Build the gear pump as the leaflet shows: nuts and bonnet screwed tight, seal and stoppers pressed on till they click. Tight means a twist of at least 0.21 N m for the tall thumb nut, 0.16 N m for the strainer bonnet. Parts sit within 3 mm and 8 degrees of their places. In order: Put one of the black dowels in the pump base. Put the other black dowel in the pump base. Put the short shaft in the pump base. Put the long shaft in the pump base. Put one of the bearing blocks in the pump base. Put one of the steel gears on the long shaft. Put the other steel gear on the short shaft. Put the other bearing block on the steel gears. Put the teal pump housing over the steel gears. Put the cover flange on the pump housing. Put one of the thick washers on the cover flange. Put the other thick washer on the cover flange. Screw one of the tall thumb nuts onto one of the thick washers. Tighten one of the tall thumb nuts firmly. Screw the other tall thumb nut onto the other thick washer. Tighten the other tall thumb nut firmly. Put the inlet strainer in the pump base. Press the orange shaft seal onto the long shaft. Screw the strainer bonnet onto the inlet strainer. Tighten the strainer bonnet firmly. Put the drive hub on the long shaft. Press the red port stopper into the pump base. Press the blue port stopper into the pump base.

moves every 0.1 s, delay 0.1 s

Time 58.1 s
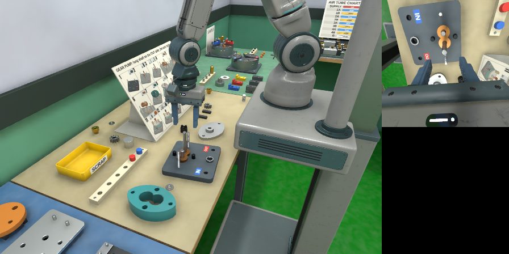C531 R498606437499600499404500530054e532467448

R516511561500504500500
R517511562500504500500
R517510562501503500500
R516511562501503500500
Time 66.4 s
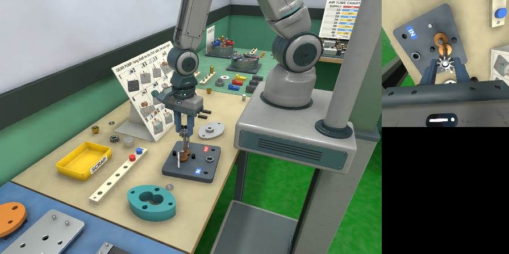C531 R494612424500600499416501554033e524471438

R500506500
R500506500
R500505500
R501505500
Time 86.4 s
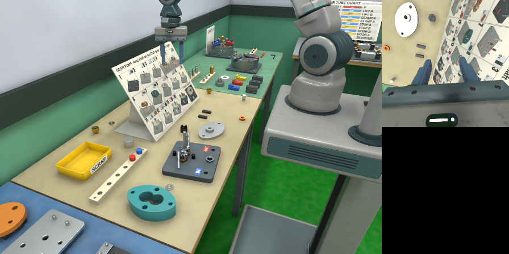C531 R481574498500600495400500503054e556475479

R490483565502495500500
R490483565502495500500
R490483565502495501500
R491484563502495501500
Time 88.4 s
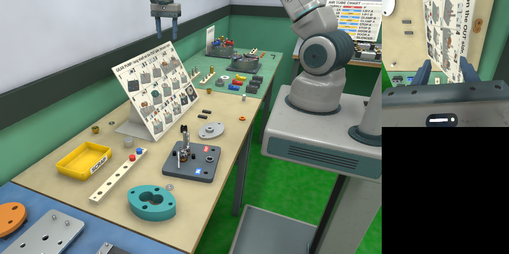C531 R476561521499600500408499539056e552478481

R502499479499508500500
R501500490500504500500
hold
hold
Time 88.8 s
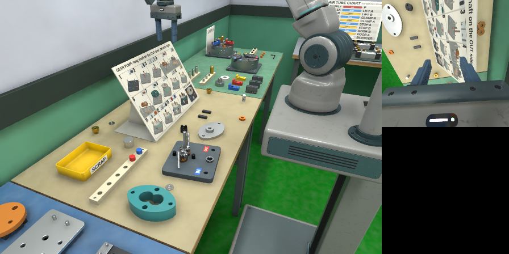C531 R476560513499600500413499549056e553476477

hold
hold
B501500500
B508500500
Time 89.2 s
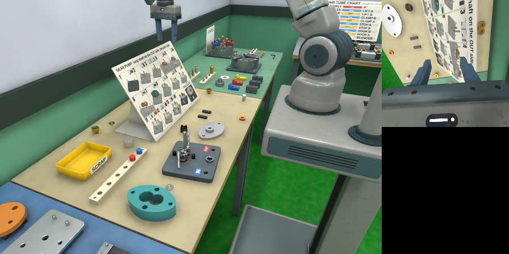C531 R476560513499600500413499549056e553476477

B522500500
B538500500
B550500499
R498501501 B557500499
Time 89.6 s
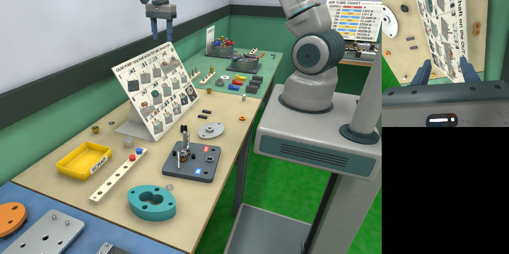C531 R464560519499600500413499549056e541476483

B558500499
B553500499
B544500500
B531500500
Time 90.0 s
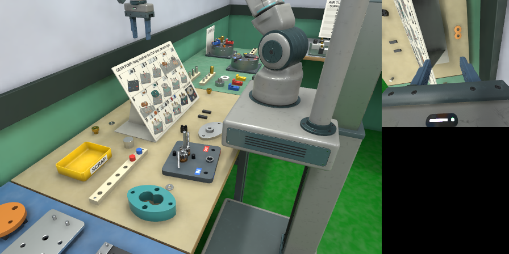C531 R443561528499600500413499549056e520476492

B515500500
hold
hold
hold
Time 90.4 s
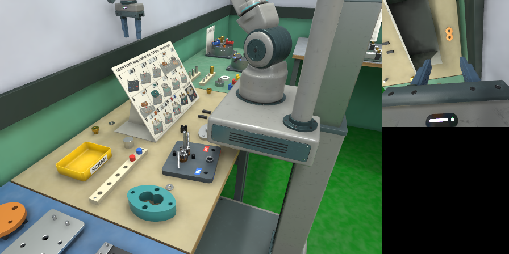C531 R440560530499600500413499549056e517476494

hold
hold
hold
R500510500
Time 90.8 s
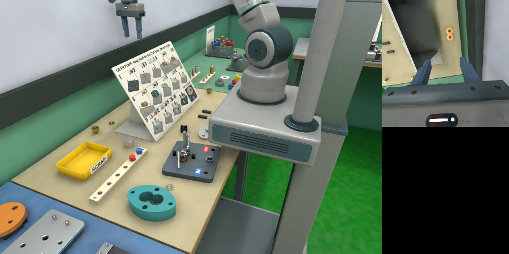C531 R440560530499600500413499549056e517476494

R499522500
R499537500
R499547499
R499553499
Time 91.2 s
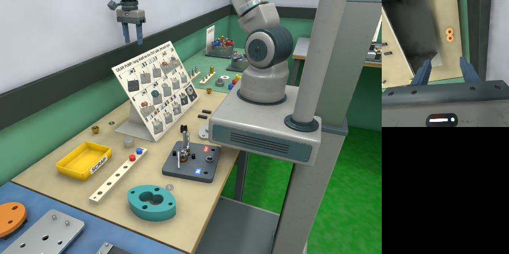C531 R440574529499600500413499549056e514480497

R500554500
R501555501
R500555500
R500554500
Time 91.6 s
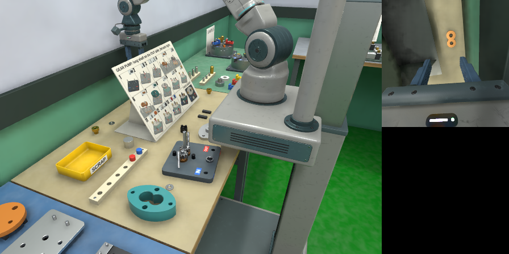C531 R440598529499600500413500549056e507489502

R499553500
R498553500
R498550501
R498539502
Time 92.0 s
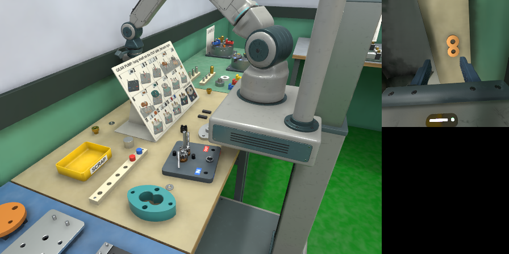C531 R439617530500600500413500549056e499501506

R498525501
R499512501
hold
hold
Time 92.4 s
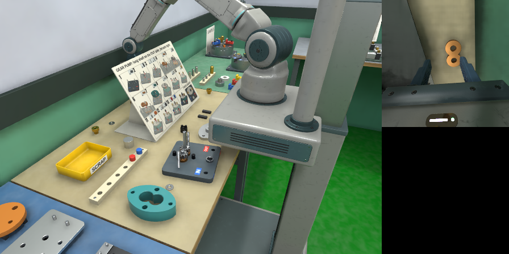C531 R438627530499600500413499549056e497505508

hold
R500500500
R499501500
R496505501
R493510502500499500500
R492514503
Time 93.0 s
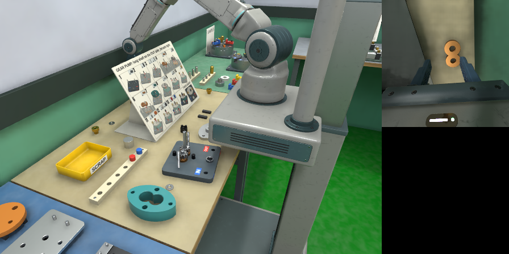C531 R437628530499600500413499549056e495508508

R492516503
R495515501
R498511500
R500506500500499500500
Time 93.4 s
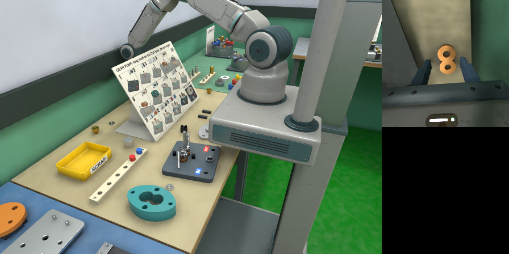C531 R435634531499600500412499548056e493513509

R500503500
hold
hold
R500500500500500500484
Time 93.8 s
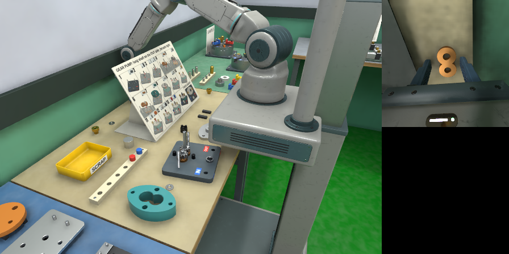C531 R435636531499600500412499547056e493514509

hold
hold
hold
R500500500500500500485
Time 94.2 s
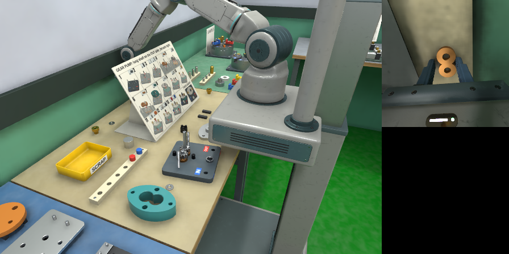C531 R435636531499600500412499547040e493514509

hold
hold
hold
R502492499
R503484498
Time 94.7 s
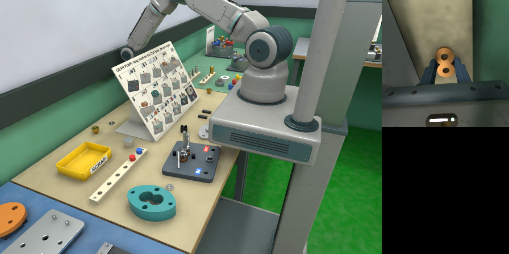C531 R435635531500600500412500547034e493513509

R506477498
R508476497
R509474497
R508471497
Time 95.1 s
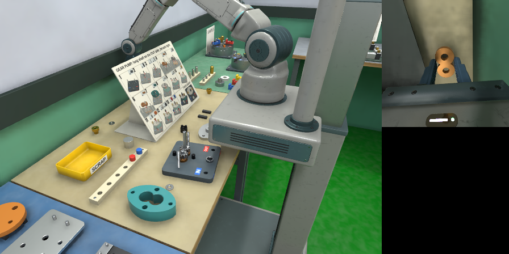C531 R438625530499600500412499547034e497505507

R506463498
R503454498
R501448499
R501447500
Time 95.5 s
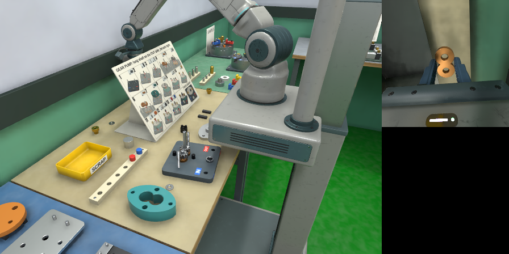C531 R439607529499600500412499547034e504493504

R500446500
R500446500
R500446500
R500446500
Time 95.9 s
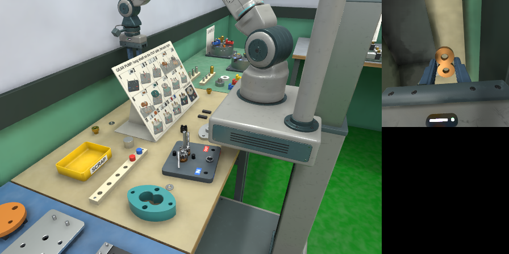C531 R439584529499600500412499547034e511483499

R501445496
R502446489
R505455471500498500500
R508467452500497500500
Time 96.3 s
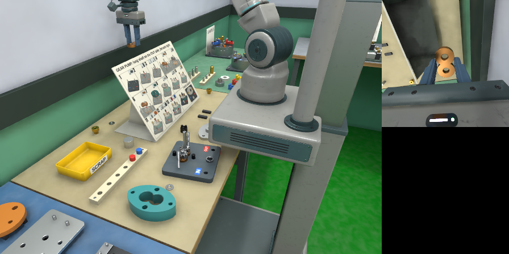C531 R441561521499600500411499546034e518475492

R510483439500496500500
R511494434500496500500
R511502434499496499500
R511505434499496499500
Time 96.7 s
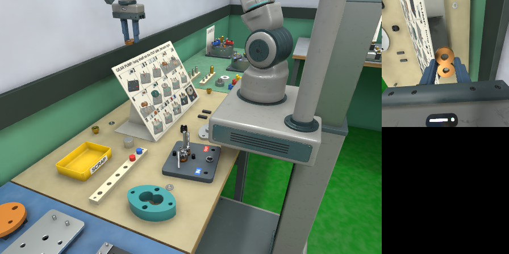C531 R445559494500600500409500541034e524466478

R511512435500496500500
R511520437500496500500
R511528441499496500500
R509535445499496500500
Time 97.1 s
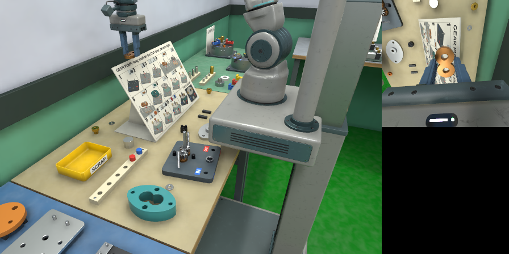C531 R450569468499600500406499535034e525463470

R509541448500496500500
R508545451500496500500
R508547453500496500500
R508546454499496500500
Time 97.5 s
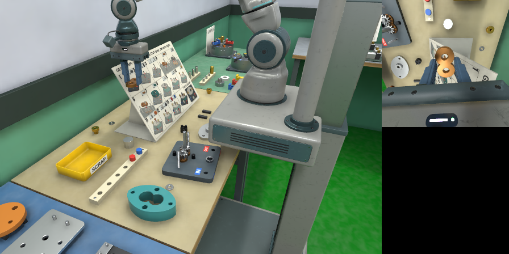C531 R452586449500600500405500531034e515467466

R508543457499497500500
R507538462500497500500
R505529472
R503518482
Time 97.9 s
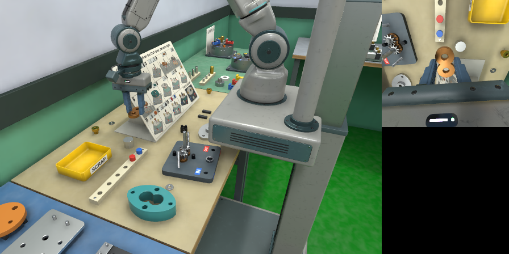C531 R455602433500600500404500527034e503474459

R502508491
hold
hold
hold
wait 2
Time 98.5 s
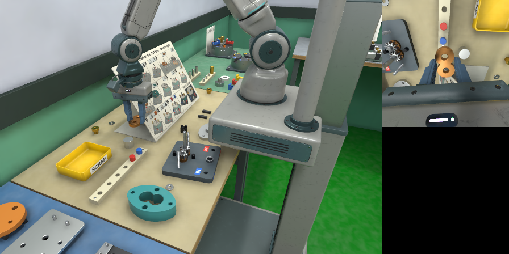C531 R455604431500600500404500527034e501475457

R500499501
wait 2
R500499500
hold
B499500500
B492500500
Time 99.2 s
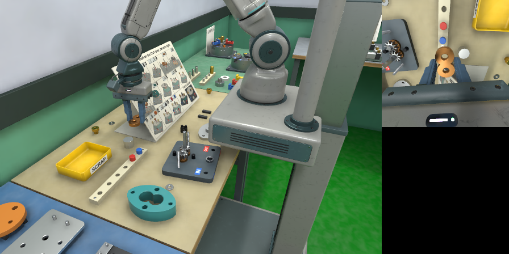C531 R455604431500600500404500527034e502475457

B478500500
B462500500
B450500500
B443500500
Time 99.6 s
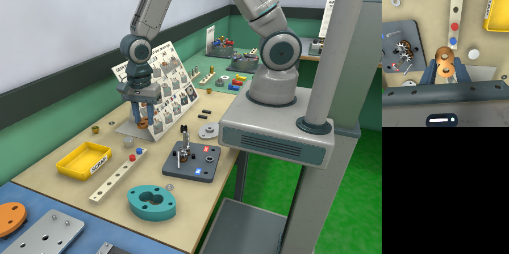C531 R471604425500600500404500527034e514475452

B442500500
B446500500
B455500501
B469500500
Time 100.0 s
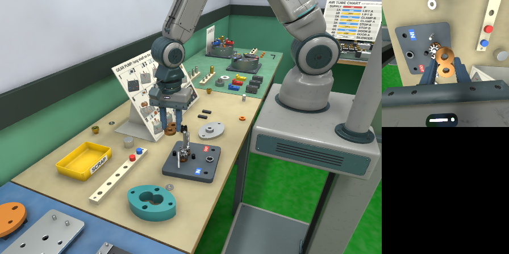C531 R491604416500600500404500527034e535475442

B485500500
hold
hold
hold
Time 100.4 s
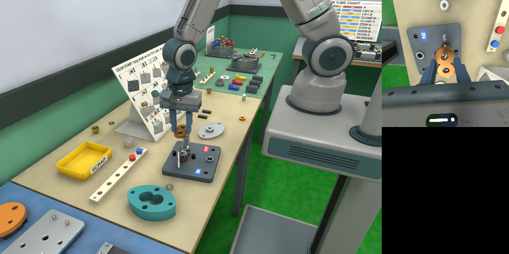C531 R492604415500600500404500527034e538475441

hold
hold
hold
R500504500
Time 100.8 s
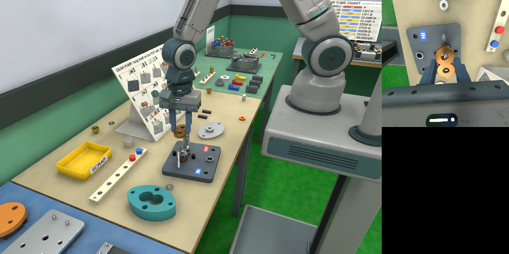C531 R492604415500600500404500527034e538475441

R500508500
R500507501
R500502501
hold
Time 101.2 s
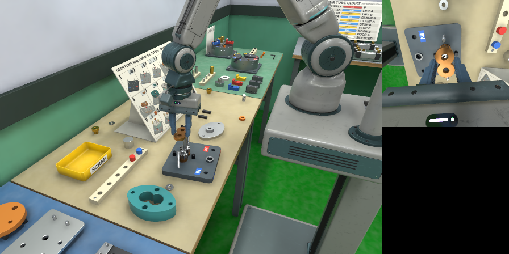C531 R492607415500600500404500527034e536476441

hold
hold
R501500502
R501501504
R501501506
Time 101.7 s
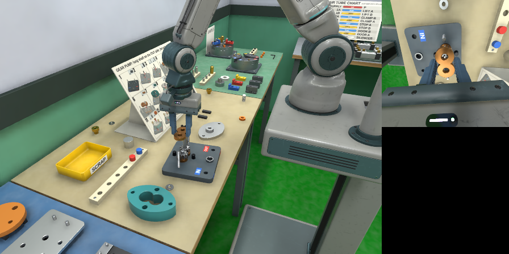C531 R492607416500600500404500527034e537476441

R502501506
R502501505
R502501505
R502501505
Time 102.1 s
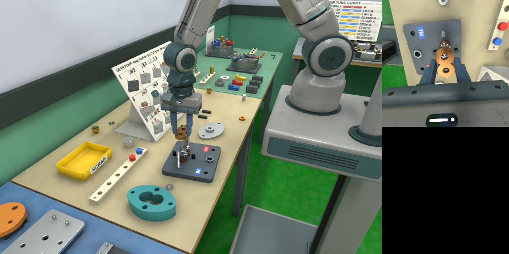C531 R493607418500600500404500527034e537476442

R502501506
R502501506
R502502505
R501503504
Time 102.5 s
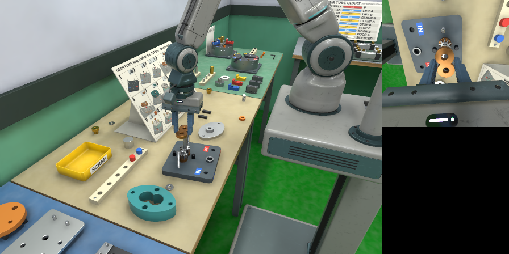C531 R494608421500600500404500527034e537476443

R500504502
R500505501
R500505500
R500505499
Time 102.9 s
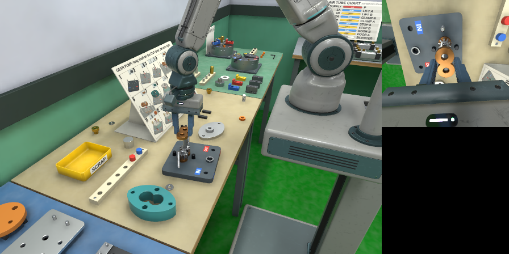C531 R494610421500600500404500527034e535477443

R500505499
R500505499
R500505499
R500505499
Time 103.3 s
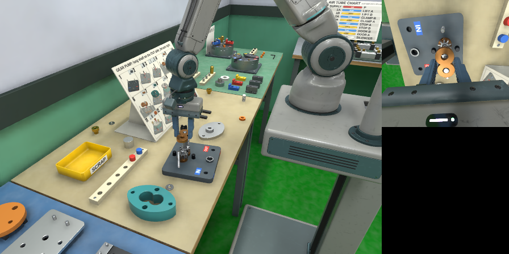C531 R494613420500600500404500527034e534479442

R500505499
R500505500
R500505500
R500505500
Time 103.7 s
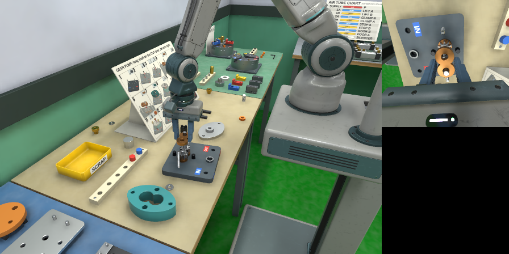C531 R493616420500600500404500527034e532480442

R500505500
R500505500
R500505500
R501505500
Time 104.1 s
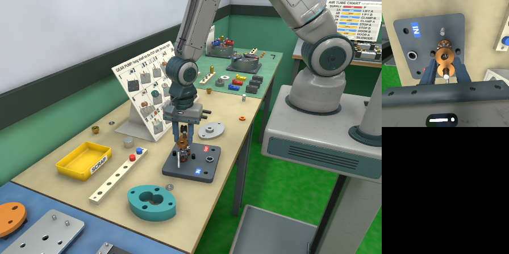C531 R493618420500600500404500527034e530481441

R501505500
R500505501
R500505501
R500505500
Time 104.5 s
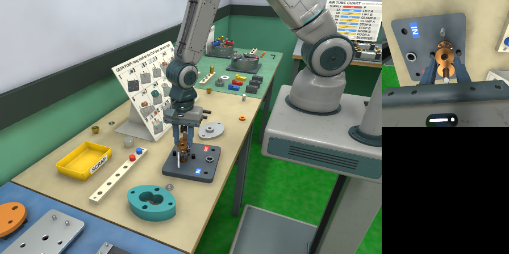C531 R493620420500600500404500527034e529483440

R500505500
R500505500
R501505500
R501505500
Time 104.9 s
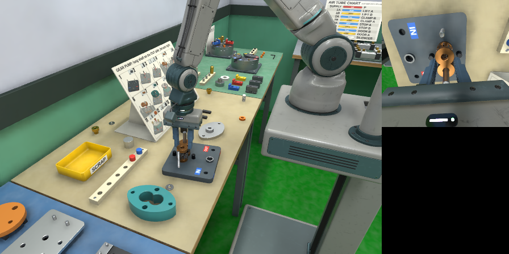C531 R493622420500600500404500527034e527484440

R500505500
R500505500
R500505500
hold
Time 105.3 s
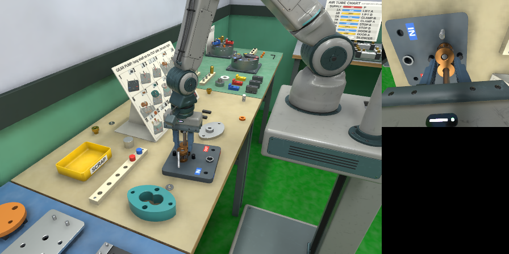C531 R493625420500600500404500527034e526486439

hold
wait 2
R500501500500500500515
R500501500500500500508
hold
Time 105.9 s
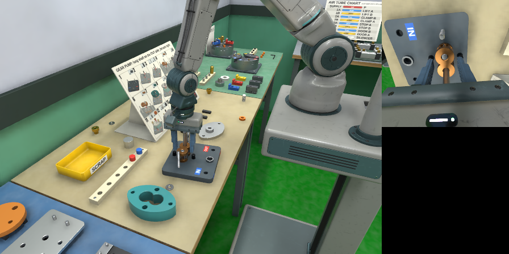C531 R493625420500600500404500527042e526486439

hold
R500495500
R500487500
R501477501
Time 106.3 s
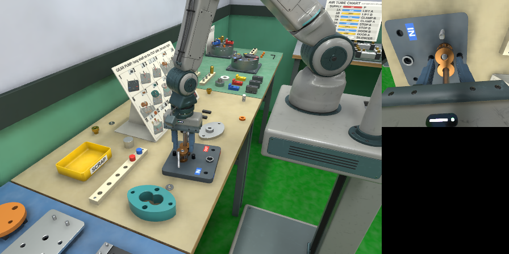C531 R493623420500600500404500527042e527485439

R500469501
R499465498500499500500
R497465493500497500500
R492475482500487500540
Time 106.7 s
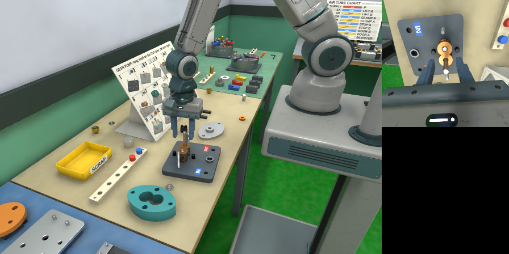C531 R493607418499600500403499523042e536477442

R486490465500474500540
R482504455500464499540
R481510453500460499535
R482511457499459500500
